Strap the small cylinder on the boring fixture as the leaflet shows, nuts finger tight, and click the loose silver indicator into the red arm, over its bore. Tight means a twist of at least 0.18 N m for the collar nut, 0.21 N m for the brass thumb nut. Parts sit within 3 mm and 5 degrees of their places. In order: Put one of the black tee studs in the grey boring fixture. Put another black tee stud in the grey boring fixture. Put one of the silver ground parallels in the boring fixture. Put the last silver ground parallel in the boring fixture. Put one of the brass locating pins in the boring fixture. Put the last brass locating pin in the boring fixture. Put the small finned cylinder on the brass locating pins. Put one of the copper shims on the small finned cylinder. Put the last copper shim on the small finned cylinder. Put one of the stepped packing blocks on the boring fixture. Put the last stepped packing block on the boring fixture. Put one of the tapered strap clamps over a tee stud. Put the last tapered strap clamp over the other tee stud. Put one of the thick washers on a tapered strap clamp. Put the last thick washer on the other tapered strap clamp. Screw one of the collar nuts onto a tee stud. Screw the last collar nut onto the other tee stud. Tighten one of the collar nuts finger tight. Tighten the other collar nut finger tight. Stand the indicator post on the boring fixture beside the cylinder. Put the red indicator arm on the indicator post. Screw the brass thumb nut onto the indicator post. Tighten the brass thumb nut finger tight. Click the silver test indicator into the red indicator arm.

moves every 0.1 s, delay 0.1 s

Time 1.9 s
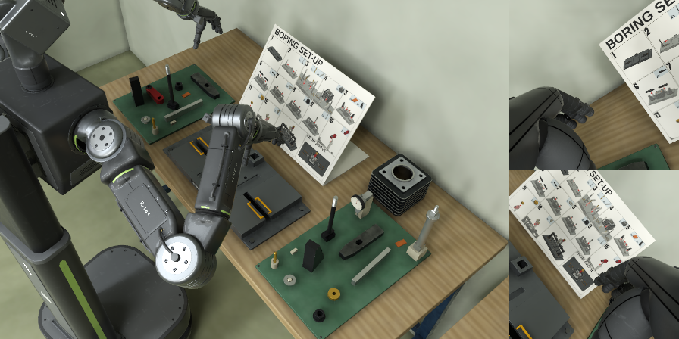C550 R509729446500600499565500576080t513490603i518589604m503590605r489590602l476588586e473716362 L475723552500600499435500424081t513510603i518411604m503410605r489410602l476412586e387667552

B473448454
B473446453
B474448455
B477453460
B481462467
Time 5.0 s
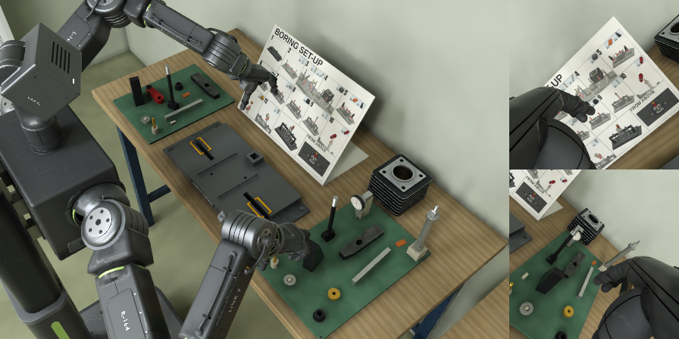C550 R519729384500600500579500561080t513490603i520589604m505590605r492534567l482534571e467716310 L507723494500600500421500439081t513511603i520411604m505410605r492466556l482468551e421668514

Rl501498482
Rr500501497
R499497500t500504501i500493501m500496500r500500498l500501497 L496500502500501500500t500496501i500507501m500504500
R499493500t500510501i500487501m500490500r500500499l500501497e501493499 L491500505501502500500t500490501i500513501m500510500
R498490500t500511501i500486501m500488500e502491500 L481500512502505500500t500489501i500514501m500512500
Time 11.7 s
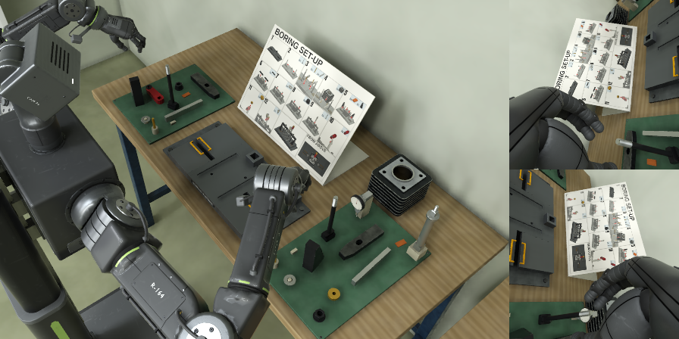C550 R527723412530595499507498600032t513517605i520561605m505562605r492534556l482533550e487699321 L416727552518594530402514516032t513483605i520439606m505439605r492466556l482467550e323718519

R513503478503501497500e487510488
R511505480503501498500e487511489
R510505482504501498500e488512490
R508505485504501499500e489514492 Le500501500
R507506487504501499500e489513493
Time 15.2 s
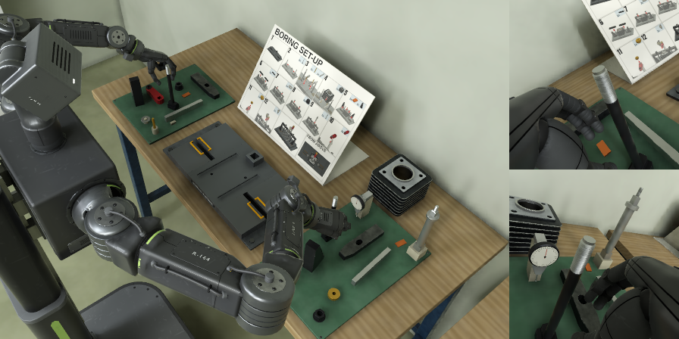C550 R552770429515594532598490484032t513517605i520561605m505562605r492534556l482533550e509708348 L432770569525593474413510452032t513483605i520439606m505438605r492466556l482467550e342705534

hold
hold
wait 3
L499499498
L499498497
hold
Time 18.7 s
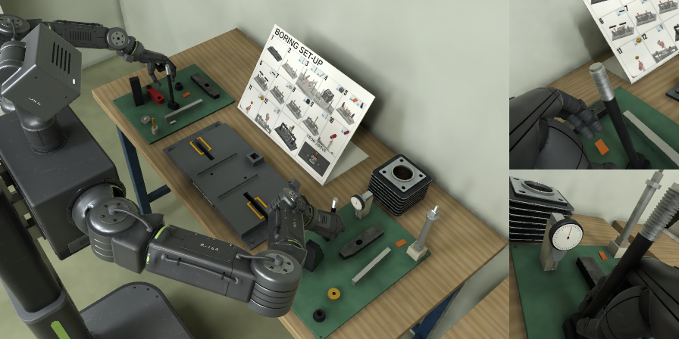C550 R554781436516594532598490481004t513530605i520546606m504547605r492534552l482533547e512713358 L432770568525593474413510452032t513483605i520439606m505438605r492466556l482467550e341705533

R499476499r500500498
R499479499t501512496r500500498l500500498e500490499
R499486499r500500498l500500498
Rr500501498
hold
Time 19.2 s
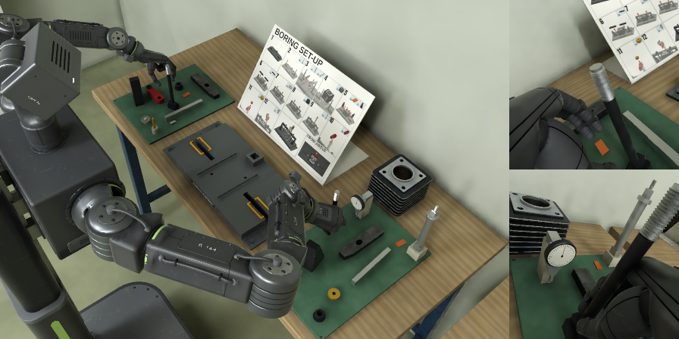C550 R553775436516594532598490481003t513530605i521546606m505547605r492533549l482533544e512710356 L432770568525593474413510452032t513483605i520439606m505438605r492466556l482467550e342705534

hold
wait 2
R496499500500496500500r500501499l500501499
R492499501499490500500
R488499501499484500500
R484500501499479500500
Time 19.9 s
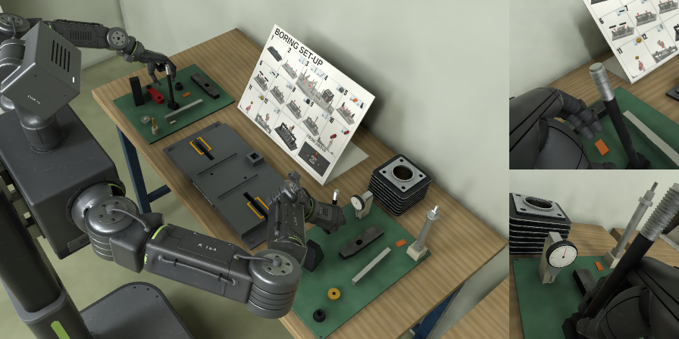C550 R552775437514594532599490487003t513530605i521546606m505547605r492535547l482534543e511709355 L432770568525593474413510452032t513483605i520439606m505438605r492466556l482467550e342705534

R482500501500476500500i498494497r499501499l500501500
R481500502500475500500
R481500502500474500500
R481500502500474500500
R481500502500474500500
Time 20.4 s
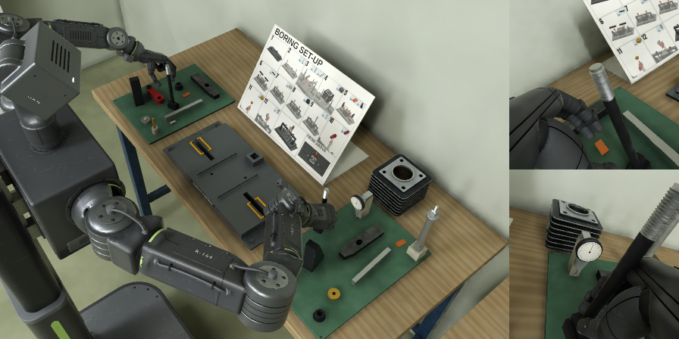C550 R545775438504594534598490518003t512530604i520546605m505547605r491536547l482535543e509709348 L432770568525593474413510452032t513483605i520439606m505438605r492466556l482467550e342705534

R481500502500474500500
R482500502500474500500e496494491
R482500502499474500500e498492495
R481500503499474500500e499491497
R481500503499474500500e500491498
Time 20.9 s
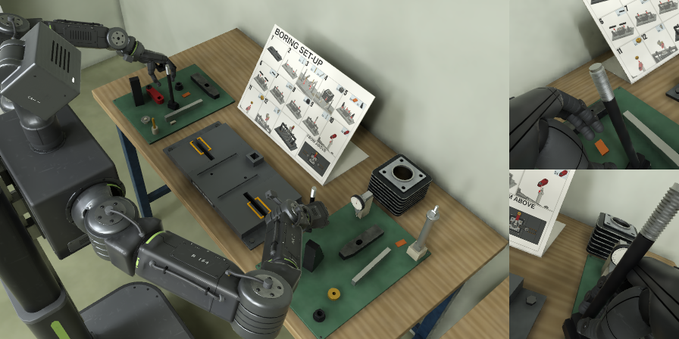C550 R538776439492594532586490550003t512531604i520546605m505547605r491536547l482535543e507707344 L432770568525593475413510452032t513483605i520439606m505438605r492466556l482467550e342705534

R481499503500474500500
R481500502500474500500
R481499503500475500500e502492504
R482500503500475500500e502494506
R482500503500475499500e503498507
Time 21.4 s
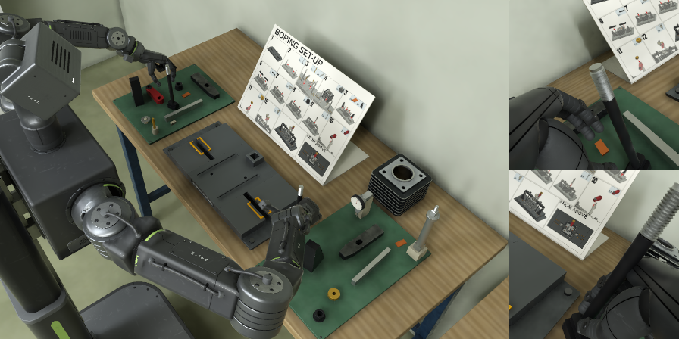C550 R530776440482595527564491576003t512531604i520546605m505547605r491536547l482535543e507704345 L432770568525593475413510452032t513483605i520439606m505438605r492466556l482467550e342705534

R482499504500474499500e503501506
R481499504500474499500e503505506
R480500504500474500500t503512496e503507506
R480501504500474500500
R481503503501475500500
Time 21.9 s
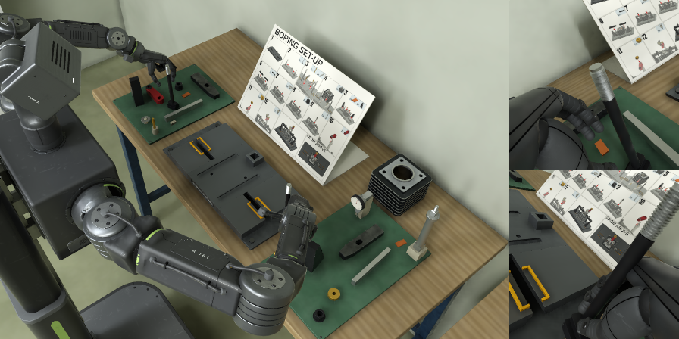C550 R523777441475595519535491593003t513530605i520546605m505547605r491536547l482535543e508705347 L432770568525593475413510452032t513483605i520439606m505438605r492466556l482467550e342705534

R484509502501480500500
R489513501501487500500
R494512501
hold
hold
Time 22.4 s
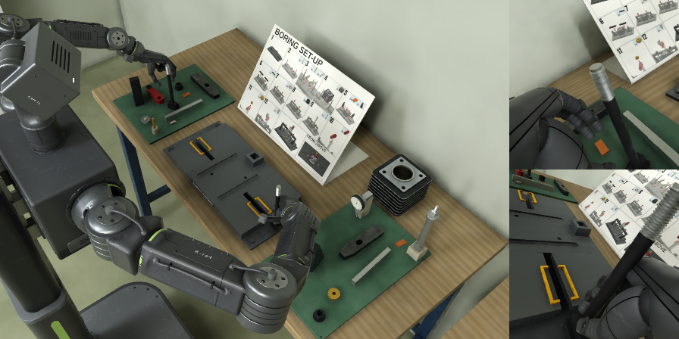C550 R519781442472595513515490598003t513530605i520546605m505547605r491536547l482535543e509709349 L432770568525593475413510452032t513483605i520439606m505438605r492466556l482467550e342705534

R499500499
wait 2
R499500499
R498500500
R497501500
R497501500t501512496i498494498m500494497
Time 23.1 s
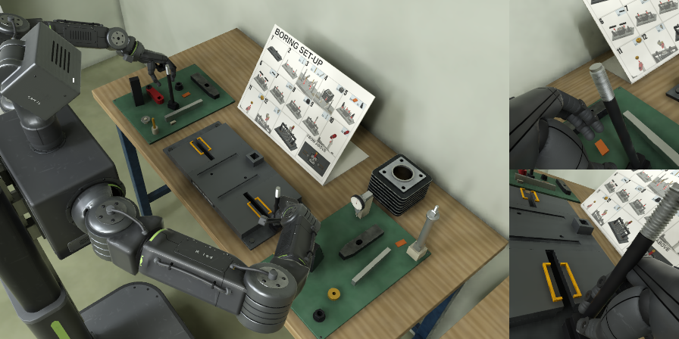C550 R519781442472595513514490598003t513530605i520546605m505547605r491536547l482535543e509710349 L432770568525593475413510452032t513483605i520439606m505438605r492466556l482467550e342705534

R497501500501499499500
R497501500
R497501501
R497502502
R496502503
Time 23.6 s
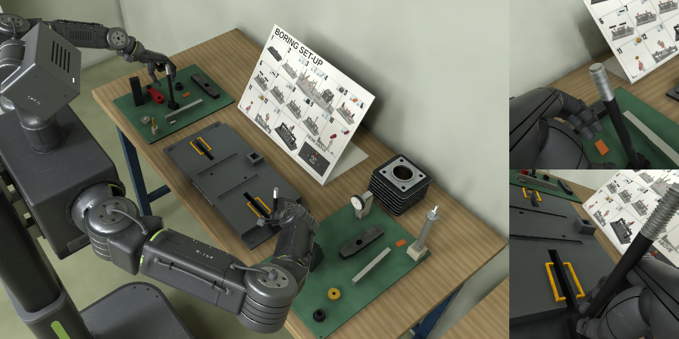C550 R518782442472595514513489599003t513530605i520546605m505547605r491536547l482535543e509710350 L432770568525593475413510452032t513483605i520439606m505438605r492466556l482467550e342705534

R496502504
R495501504
R495500505
R495500505
R495500506
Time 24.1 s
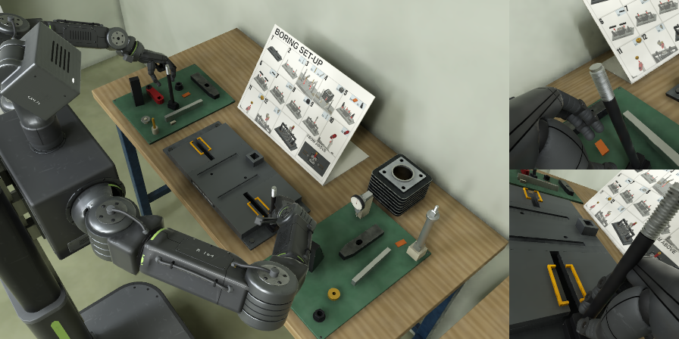C550 R516783444472595514513489599003t513530605i519546605m505547605r491536547l482535543e510710351 L432770568525593475413510452032t513483605i520439606m505438605r492466556l482467550e342705534

R495500505
hold
hold
hold
hold
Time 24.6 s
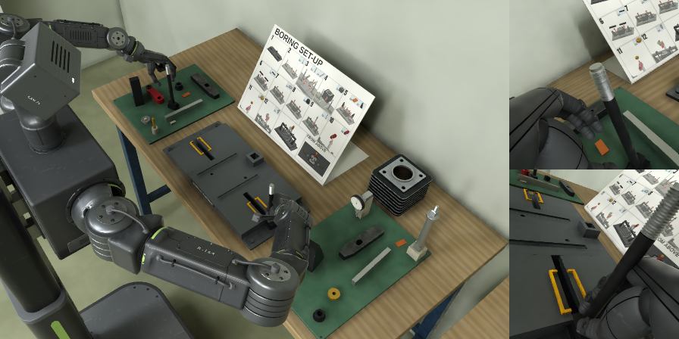C550 R515783446472595514513489599003t513530605i519546605m505547605r491536547l482535543e511710352 L432770568525593475413510452032t513483605i520439606m505438605r492466556l482467550e342705534

hold
R499500500
R498500501
R497500502
R496500502
R496500503
R495500504t500512495
R494500506
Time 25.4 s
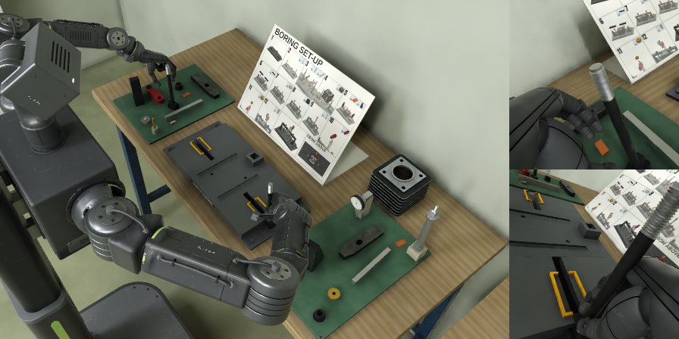C550 R514783447472595514513489599003t513530605i519545605m505547605r491536547l482535543e511710353 L432770568525593475413510452032t513483605i520439606m505438605r492466556l482467550e342705534

R494500506
R494500506
R494500506
R494500506
R494500506e503496508
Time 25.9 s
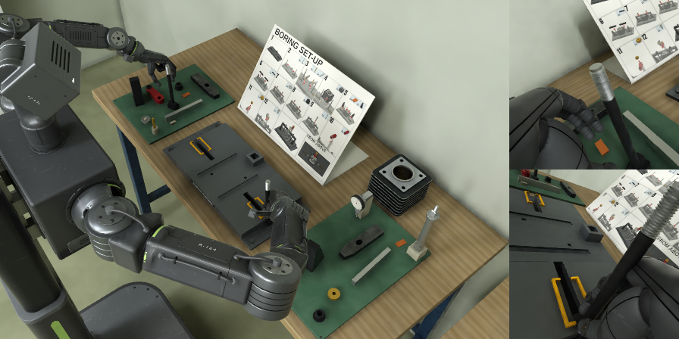C550 R512783449472595514513489599003t512530604i519545605m505547605r491536547l482535543e512709356 L432770568525593475413510452032t513483605i520439606m505438605r492466556l482467550e342705534

R494500506e503495509 Le501502500
R493499506
R494500506
R494499506
R493500507t502513496i500496499
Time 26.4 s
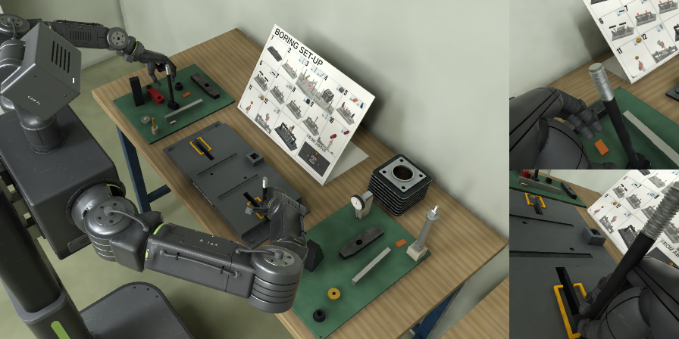C550 R511783451472595514514489599003t512530604i519545605m505547605r491536547l482535543e513708358 L432770568525593475413510452032t513483605i520439606m505438605r492466556l482467550e341705533

R493499507
R493500507
R494500506
R494500506i498495497
R494499506
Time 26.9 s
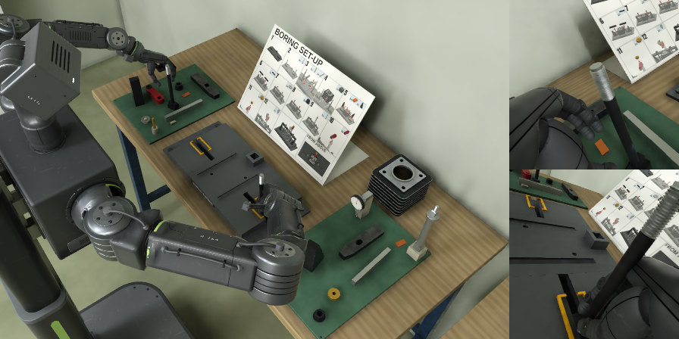C550 R508783454472595514513489599003t512531604i520545605m505547605r491536547l482535543e514707361 L432770568525593474413510452032t513483605i520439606m505438605r492466556l482467550e341705533

R494499506
R494499506
R494499506e501501506
R494499506e501504505
R495500505
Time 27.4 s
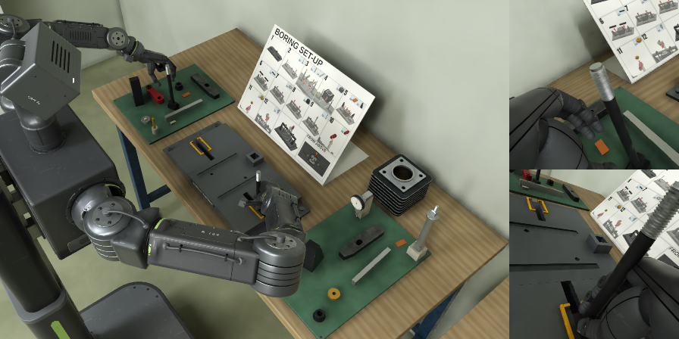C550 R506783457472595514513490599003t512531604i520545605m505548605r491536547l482535543e514706364 L432770569525593474413510452032t513483605i520439606m505438605r492466556l482467550e341705533

R495500505
R495500505e501503505
R494500506e501504505
R494500506e501505505
R494500506e501505505
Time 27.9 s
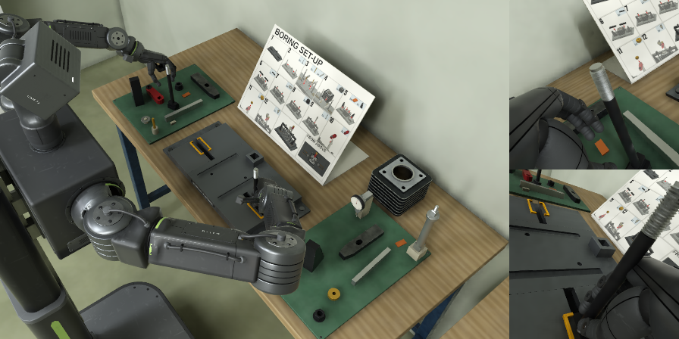C550 R505783459472595514513489599003t512531604i520545605m505548605r491536547l482535543e515707366 L432770568525593475413510452032t513483605i520439606m505438605r492466556l482467550e341705533

R494500506e501505505
R494500506e500507503
R494500506e501505504 Le503498501
R495500505
R495500505
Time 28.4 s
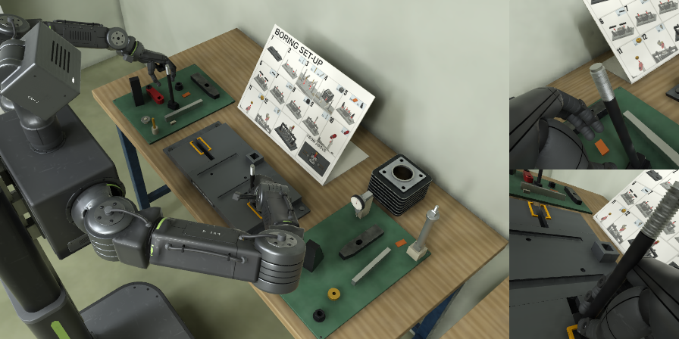C550 R503783462472595514513490599003t512531604i520545605m505548605r491536547l482535543e515709367 L432770569525593474413510452032t513483605i520439606m505438605r492466556l482467550e342705533

R495500505
R494500506
R494500506
R494499506
R495499505
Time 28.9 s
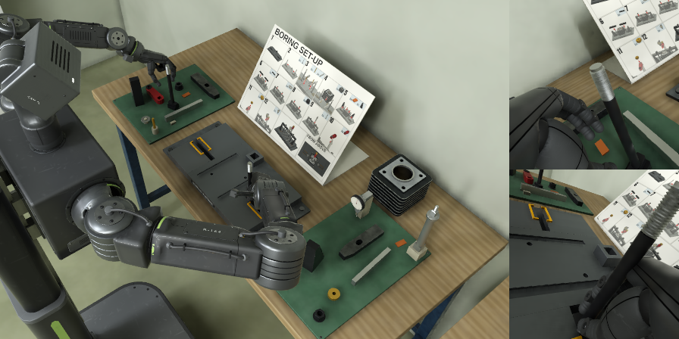C550 R501783464472595514513489599003t512531604i520545605m505548605r491536547l482535543e515709369 L432770568525593474413510452032t513483605i520439606m505438605r492466556l482467550e341705533

R496499504
hold
hold
hold
hold
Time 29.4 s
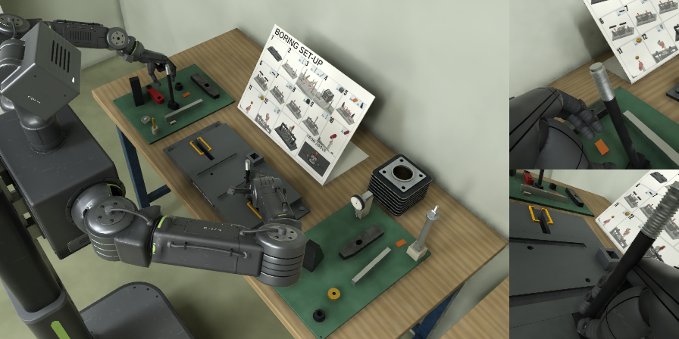C550 R500783465472595514513489599003t512531604i520545605m505548605r491536547l482535543e515709370 L432770568525593475413510452032t513483605i520439606m505438605r492466556l482467550e341705533

Rt501506498i499498499m500496498 L500505498500499500500
Rt500501500i501500500m500499500 L502512496500498500500
Rt500499500i500501500m500501500 L503521494500497500500
Rt500499500i500502500m500502500 L505526492500497500500
R499500499500499500500t500498500i500502500m500503500 L505526490500497500500
Rt500498500i500503500m500503500 L506522488t500496500i500503500m500503500e509506503
